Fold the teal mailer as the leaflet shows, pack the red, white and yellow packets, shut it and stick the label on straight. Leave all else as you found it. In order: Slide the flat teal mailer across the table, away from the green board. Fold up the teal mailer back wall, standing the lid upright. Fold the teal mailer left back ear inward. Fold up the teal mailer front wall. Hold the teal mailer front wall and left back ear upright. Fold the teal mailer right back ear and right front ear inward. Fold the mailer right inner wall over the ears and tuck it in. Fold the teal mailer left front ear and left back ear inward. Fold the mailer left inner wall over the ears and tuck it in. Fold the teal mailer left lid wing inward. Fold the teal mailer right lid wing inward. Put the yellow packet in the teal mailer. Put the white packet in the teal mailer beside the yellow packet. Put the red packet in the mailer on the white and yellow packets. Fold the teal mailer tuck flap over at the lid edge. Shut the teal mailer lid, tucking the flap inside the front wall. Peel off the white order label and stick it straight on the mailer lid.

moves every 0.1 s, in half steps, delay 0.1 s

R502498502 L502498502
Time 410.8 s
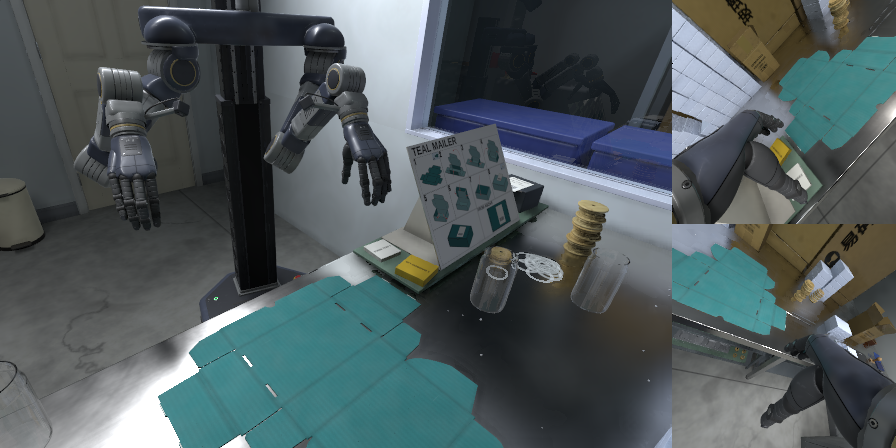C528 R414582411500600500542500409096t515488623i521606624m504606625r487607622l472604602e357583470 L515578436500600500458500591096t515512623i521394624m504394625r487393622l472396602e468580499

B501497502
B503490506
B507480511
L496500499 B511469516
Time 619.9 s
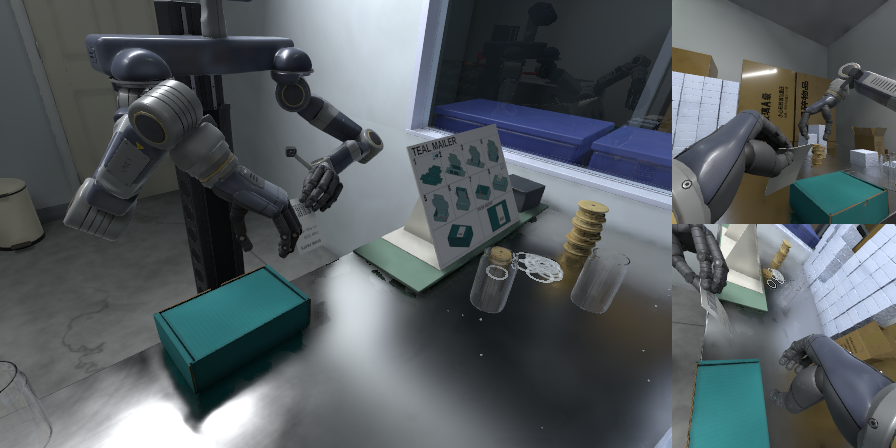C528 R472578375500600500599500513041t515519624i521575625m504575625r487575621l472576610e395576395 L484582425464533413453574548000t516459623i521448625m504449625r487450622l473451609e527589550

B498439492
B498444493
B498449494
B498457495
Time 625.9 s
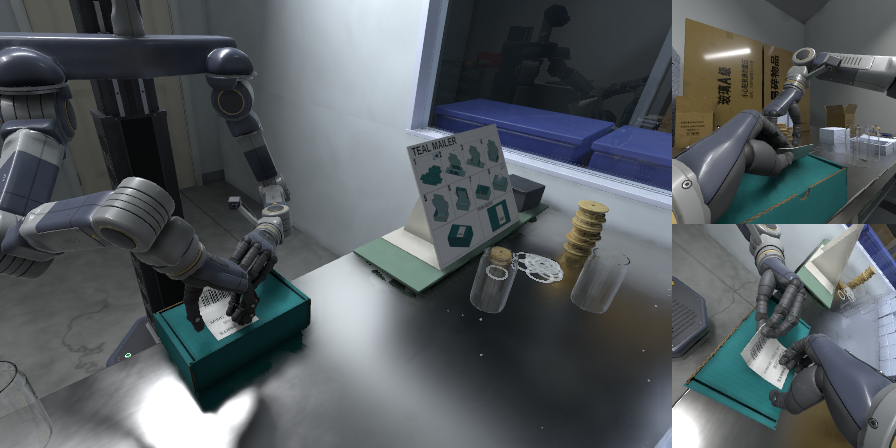C528 R457606363490599490572514568042t515518624i521575625m504576626r487576621l472577610e379579372 L454603384454543422462570561000t516459624i521448625m504449625r487450622l473451609e457616514

R500526502
R498522502i500501500
Ri500503501 Lt501489496i500508497r500500501
Ri500504501
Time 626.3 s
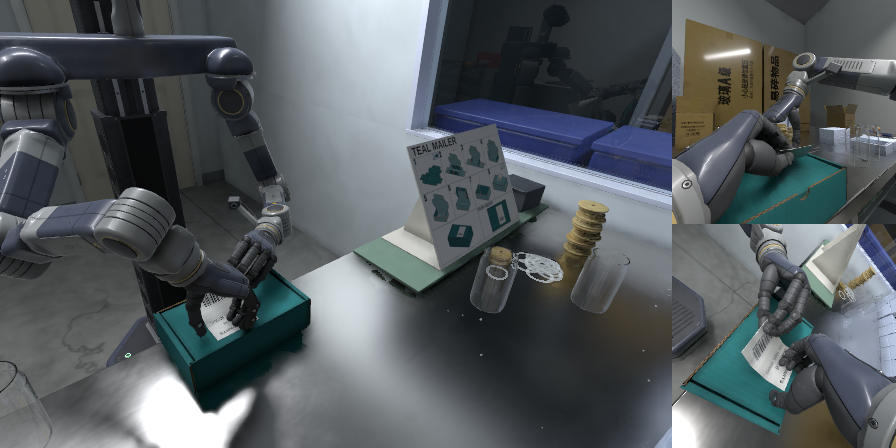C528 R457608363492599491572512568039t515518624i521572624m504573624r487576621l472577610e378580372 L454603384454543422462570561000t515460624i521448625m504449625r487450622l473451609e457616514

Ri500505501m500503501
Lt500492497i499506498m500502499r500501499
Ri500506502m499504502 Lt500497499i499502499m500501499
Ri500506502m499504502 Lt500501500i500499500m500499500r500499500l500499500
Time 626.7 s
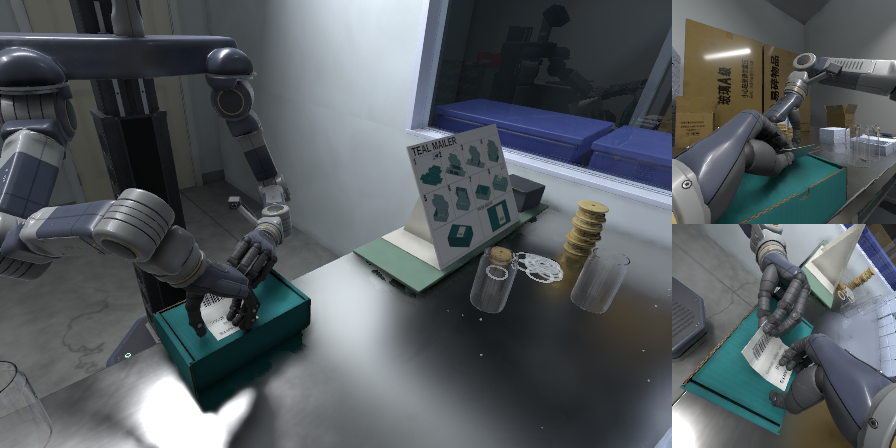C528 R457608363492599491572512568040t515518624i521572624m504573624r487576621l472577610e378580372 L454603384454543422462570561000t515460624i521448625m504449625r487449622l473451609e457616513

Ri500507502m499505502 Lt500502500i500498500m500498500r500497500l500497500
Rm500505502 Lt500503500i500497500m500497500r500496500l500496500
Ri501508501 Lt500504500i500495500m500496500r500495500l500495500
Rm500505502 Lt500508500i500492500m500491500r500490500l500490500
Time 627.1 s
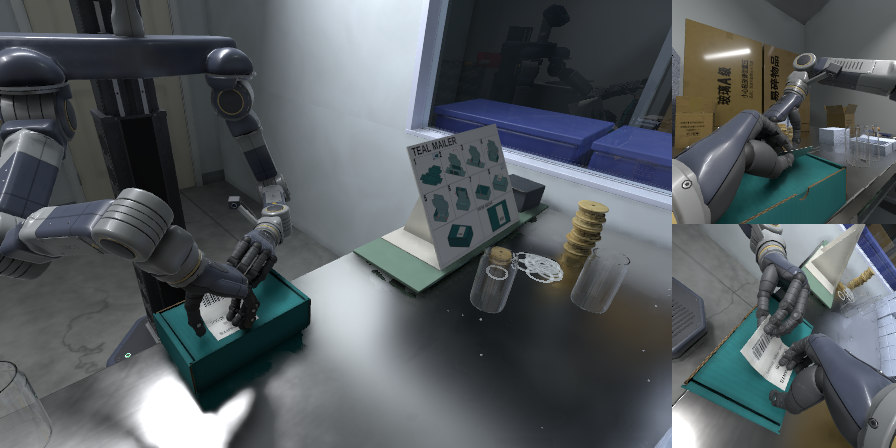C528 R457608363492599491572512568040t515518624i521573625m504574625r487576621l472577610e378580372 L454603384454543422462570561002t515462624i521446625m504446625r487446622l473448609e457616513

R498520500i501508501 Lt500509500l500492500
Ri501509501m500505502 Lt500508500l500494500
Rm500506502 Lt500505500l500495500
Ri501509501m499506502
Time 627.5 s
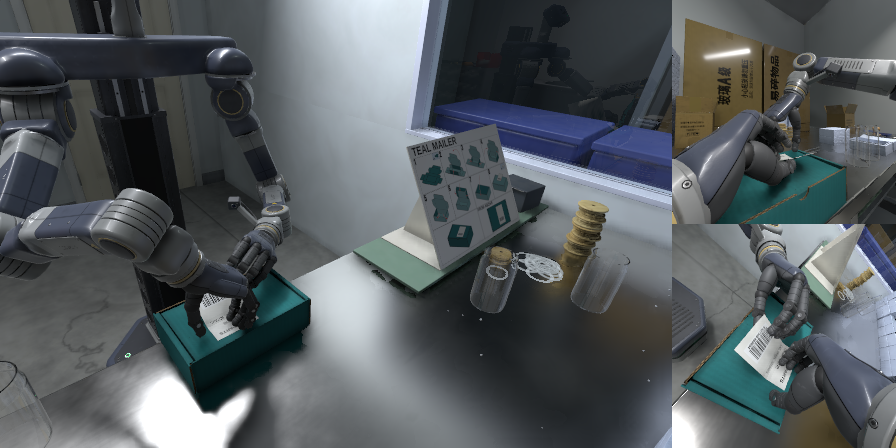C528 R457608363492599491572512568040t515518624i521573625m504574625r487576621l472577610e378580372 L454603384454543422462570561019t515472624i521439625m504438625r487437622l473438609e457616513

Ri501510501 Lt501501500
Lt501500500
Rm499506502 Lt501499500
Ri500510501 Lt501498500
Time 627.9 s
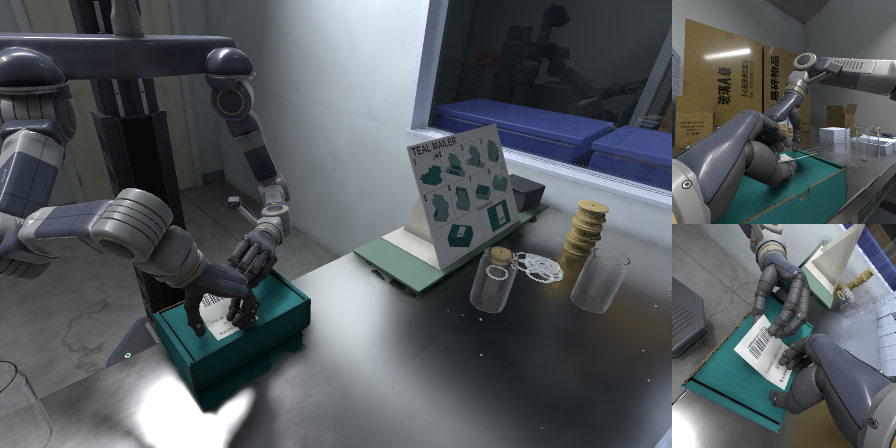C528 R457608363492599491572512568041t515518624i521574625m504575625r487576621l472577610e378580372 L454603384454543422462570561020t515473624i521438625m504438625r487437622l473435609e457616513

Ri500511501 Lt501498500
Lt501498500
hold
L502502500t501498501
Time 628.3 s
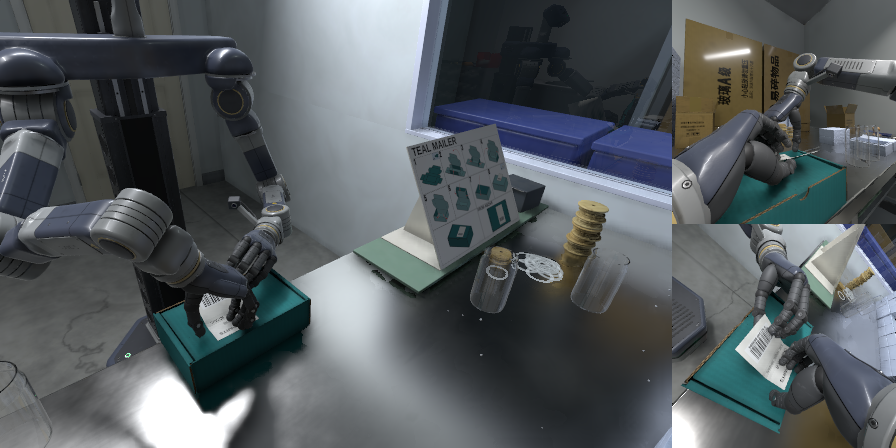C528 R457608363492599491572512568041t515518624i521574625m504575625r487576621l472577610e378580372 L454603384454543422462570561018t515471624i521438625m504438625r487437622l473435609e457616513

Ri500512501m500506502
hold
hold
hold
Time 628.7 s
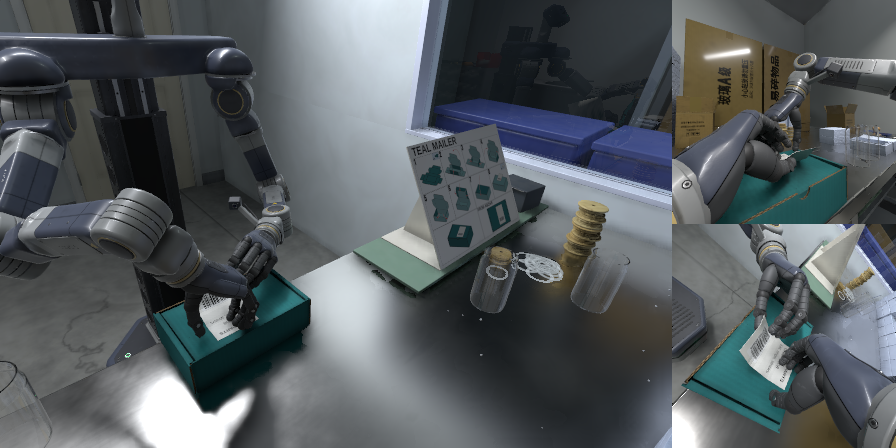C528 R457608363492599491572512568041t515518624i521574625m504575625r487576621l472577610e378580372 L454603384454543422462570561016t516469625i521438625m504438625r487437622l473435609e457616513

hold
Ri501513501 L496494511t500501499
L493490525e482502519
L493486535e476502528
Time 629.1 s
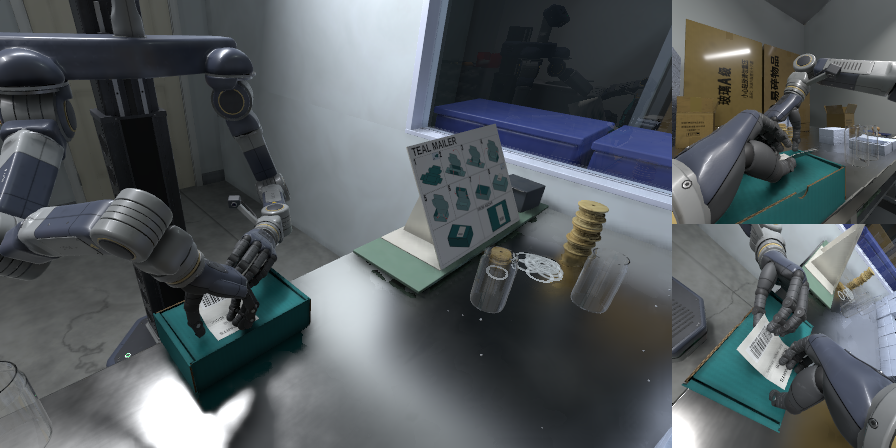C528 R457608363492599491572512568042t515518624i521574625m504576625r487576621l472577610e378580372 L454602386454543422462570561016t515469624i521438625m504438625r487437622l473435609e456616514

Ri500513501 L493484542t500499500e483500533
L495480552e496492548
R500518502 L498476561e512482562
R500510502m500505502 L504478560500496500500e517474565
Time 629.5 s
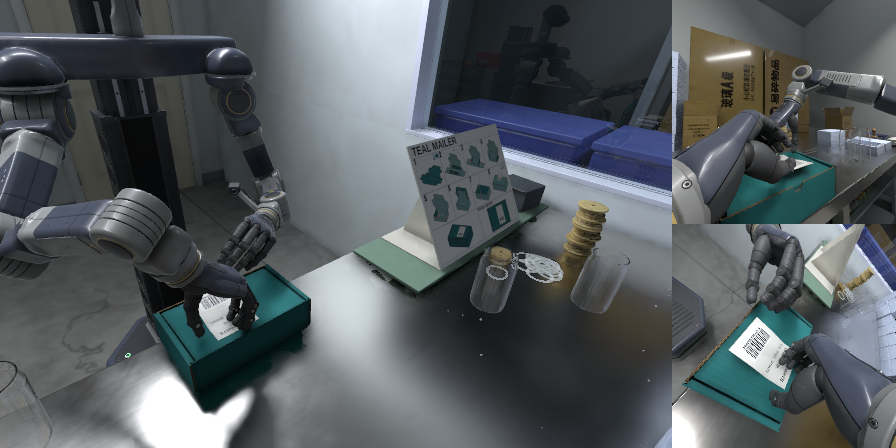C528 R456608363492599491572512568042t515518624i521575626m504576625r487576621l472577610e378580372 L452598396454543422462570560016t516469624i521438625m504438625r487437622l473435609e452616522

R499502504 L511482555500492500500e523468566
R496494509m500504502 L515482556500488500500e529458569
R491488514i500506499m500502501 L515480556500486500500e523456568
R487488516i500495499 L510484543500490500500
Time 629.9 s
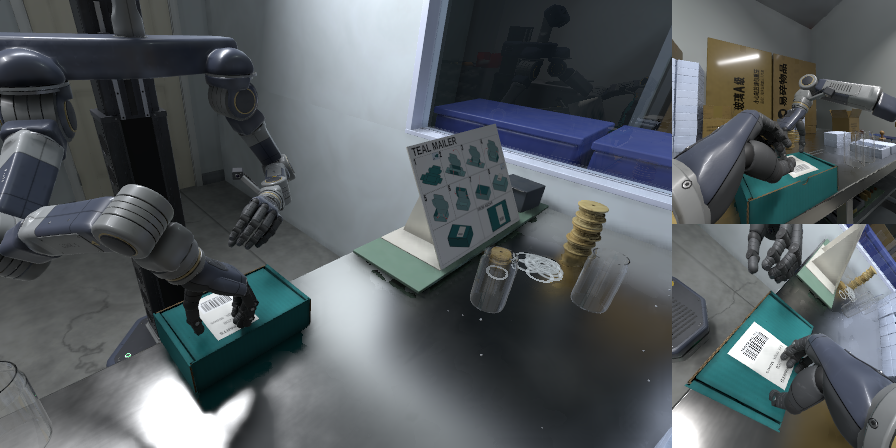C528 R456607364490599491572513568050t515518624i521587626m504580627r487576621l472577610e378580371 L455594408460543419457570557015t516468624i521438625m504438625r487437622l473435609e457609538

R485494513i500490499m500496498 L505490527500494500500
R487498512i500491500m500496498 L504492519500496500500
R489500512i500494500 L504494519500496500500e500486520
R489500512m500498500 L504494521500496500500e500484520
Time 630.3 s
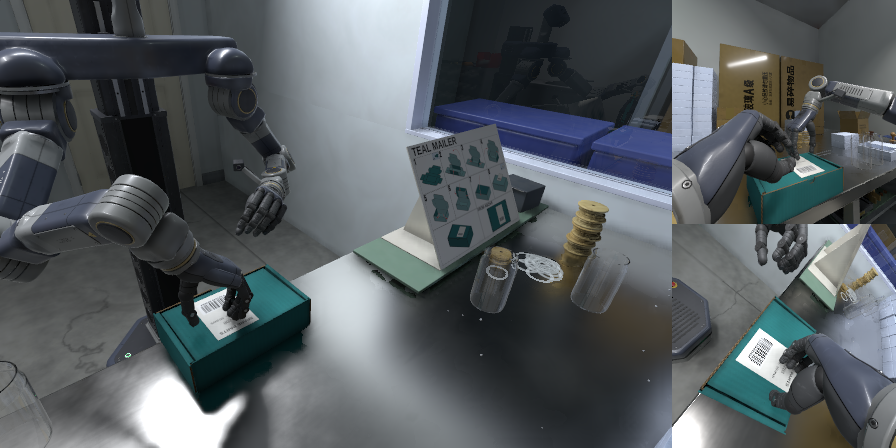C528 R453606366490599490572514568044t515518624i521577625m504576625r487576621l472577610e376581372 L457591414465543417454570555015t516468624i521438625m504438625r487437622l473435609e457604546

R487498514m500499500 L506494522500494498500
R487500514 L504490521498494500500e500482520
R487500512 L504490521500496500500e514476521
R492502509 L505494517500496500500e517476518
